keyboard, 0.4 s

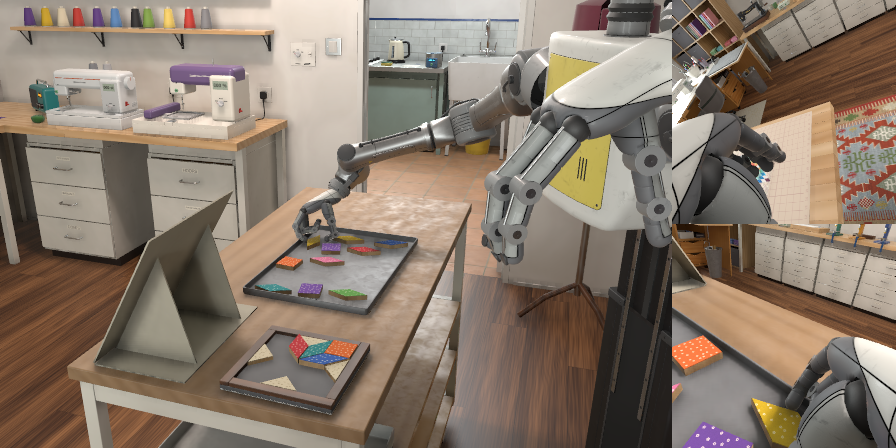R -57 636 1596, 1 88 -47, -100 0 -2, 27, tips 15 20 122, 17 80 123, 7 47 80, -11 44 71. L 179 169 442, 0 100 0, 99 0 14, 104, tips 9 10 133, 25 -112 135, 7 -113 135, -11 -113 131. Base. Camera 651, 0 35 94, 100 0 0

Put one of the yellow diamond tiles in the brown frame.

R> x10 thumb 0 5 0 index 0 -5 0
